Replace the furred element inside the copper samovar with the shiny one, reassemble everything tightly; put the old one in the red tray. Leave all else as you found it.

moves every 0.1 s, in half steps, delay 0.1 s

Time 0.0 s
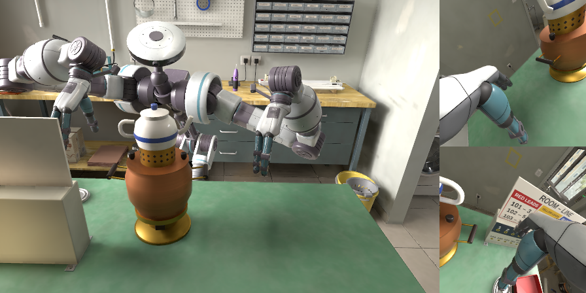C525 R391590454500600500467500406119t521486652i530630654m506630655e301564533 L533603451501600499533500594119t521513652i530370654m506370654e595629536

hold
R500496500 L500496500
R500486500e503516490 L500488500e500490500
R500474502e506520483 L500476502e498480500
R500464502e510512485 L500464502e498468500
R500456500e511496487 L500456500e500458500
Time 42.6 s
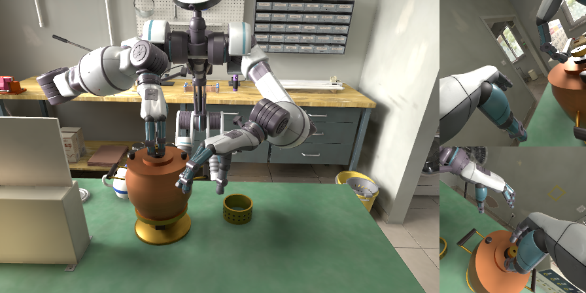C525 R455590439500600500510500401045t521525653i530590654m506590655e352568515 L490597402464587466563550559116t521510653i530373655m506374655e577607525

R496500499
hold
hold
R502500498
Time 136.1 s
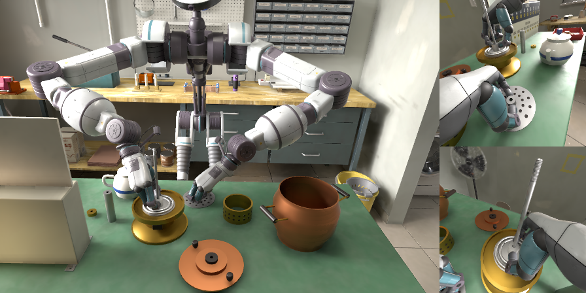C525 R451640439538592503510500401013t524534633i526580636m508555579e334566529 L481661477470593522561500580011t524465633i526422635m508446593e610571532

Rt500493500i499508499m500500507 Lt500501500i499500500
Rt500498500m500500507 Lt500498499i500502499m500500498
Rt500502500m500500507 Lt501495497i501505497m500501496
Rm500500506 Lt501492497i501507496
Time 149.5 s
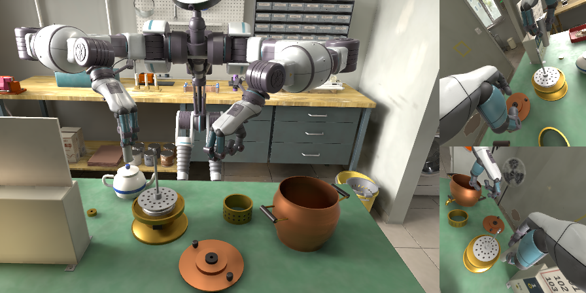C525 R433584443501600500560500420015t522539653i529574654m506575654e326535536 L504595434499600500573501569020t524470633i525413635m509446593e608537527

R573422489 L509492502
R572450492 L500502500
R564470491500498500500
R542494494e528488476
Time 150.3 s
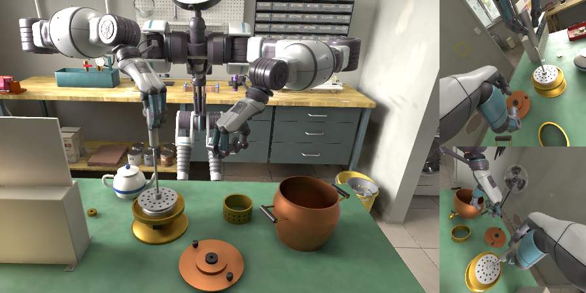C525 R452572440500600500561500421015t522539653i529574654m506575654e340527523 L506594435500600500573500569020t524470633i525413635m509446593e610536529

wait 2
Lt500502503i500498504m500500503
R500500500 Lt500510513i499486515m499500519
Lt501522519i501470519m498478546
Lt500536515i503466513m497438555
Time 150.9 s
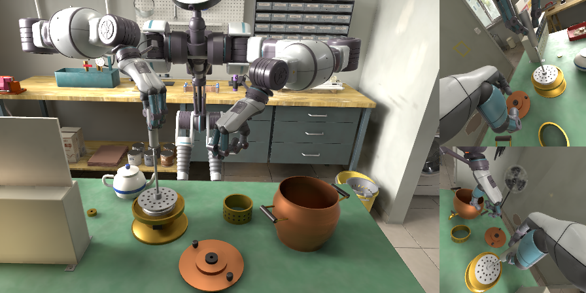C525 R452572440500600500561500421015t522539653i529574654m506575654e339527523 L506594435500600500573500569026t524473638i525408642m508447599e610536529

Lt500528507i506474503m498433539
Lt497519499m500454513
Li502496499m500481500
Lt498505499m500489499
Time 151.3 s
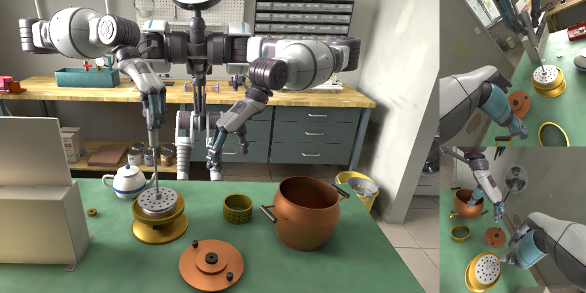C525 R452572440500600500561500421015t522539653i529574654m506575654e339527523 L506594435500600500573500569112t524509653i530372654m506381656e610536529

Lt499503499
hold
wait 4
Lt500497501
R500502502496500501500 Lt500490502i500504501m500504500
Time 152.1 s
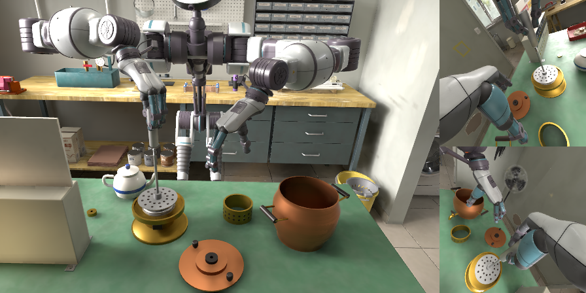C525 R452572440500600500561500421015t522539653i529574654m506575654e339527523 L506594435500600500573500569119t521514652i530370654m506370655e610536529

R502506502494500501500 Lt500488501i500507501m500507500
R502508502 Lt500487501i500509501m500510500
R500510500496500501500 Lt500489500i500509500m500510500
R500510500 Lt500489500i500510500m500511500
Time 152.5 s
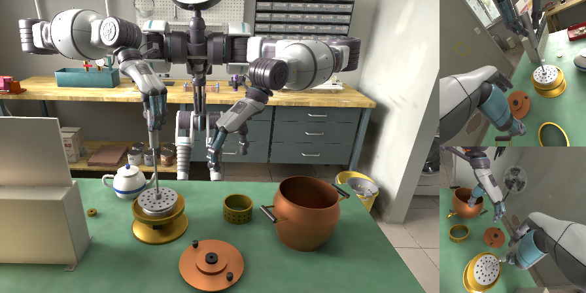C525 R452573440500600497561498421015t522539653i529574654m506575654e339527523 L506594435500600500573500569100t522500653i530379655m506379655e610536529

R500510500 Lt500489500i500510500m500511500
R500510500 Lt500489500i500510500m500511500
R500510500 Lt500489500i500511500m500511500
Lt500491500i500511500m500511500
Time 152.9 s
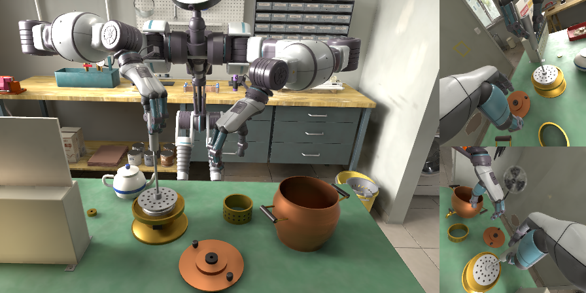C525 R452576440500600496561497421015t522539653i529574654m506575654e339528524 L506594435500600500573500569073t522486653i530393655m506393655e610536529

Lt500492500i500511500m500511500
R500500500 Lt500492500i500510500m500511500
Lt500492500i500511500m500511500
Lt500491500i500511500m500510500
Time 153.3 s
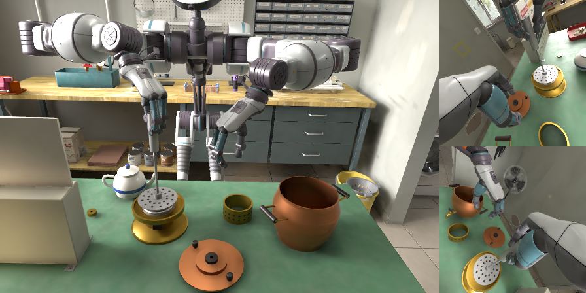C525 R452576440500600496561497421015t522539653i529574654m506575654e339529524 L506594435500600500573500569048t522476653i530406655m506407655e610536529

Lt500500499i500502500m500501500
Lt500496499i500504499m500502499
Lt500499500i500503500m500503500
Lt500497500i500504500m500505500
Lt500501500i501500500m500499500
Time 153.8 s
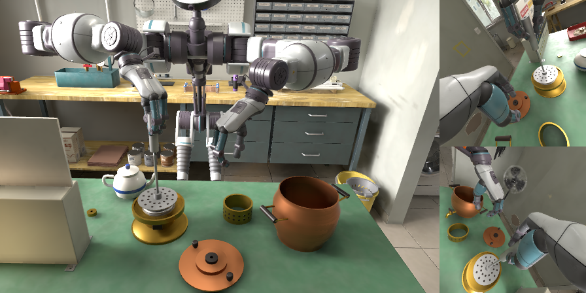C525 R452576440500600496561497421015t522539653i529574654m506575654e339529524 L506594435500600500573500569035t522470653i530415654m506414654e610536529

R500502500 Lt500496499i500503499m500501499
R500516500500500498500 Lt500498500i500501500m500501500
R500536502 Li500502500
R498556502e496520501 Lt500496500i500504500m500502500
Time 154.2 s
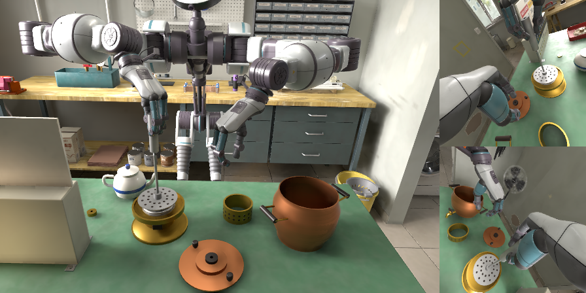C525 R452577440500600496561497421015t522539653i529574654m506575654e338529524 L506594435500600500573500569030t522467653i530418654m506416654e610536529

R500566500e494524501 Lt500501500i500499500m500501500
R500572498e498528498 Lt500501500
R500576500e498534498
R500574500500500498500e500532498
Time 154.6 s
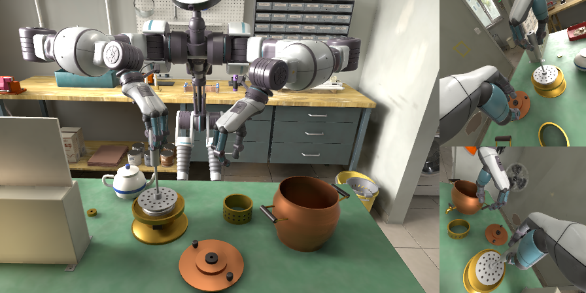C525 R452590440500600496561497421015t522539653i529574654m506575654e338535523 L506594435500600500573500569029t522467653i530418654m506417654e610536529

R500572502e500532498
R502570502e500532498
R502562500500500500500e505528495
R502544500
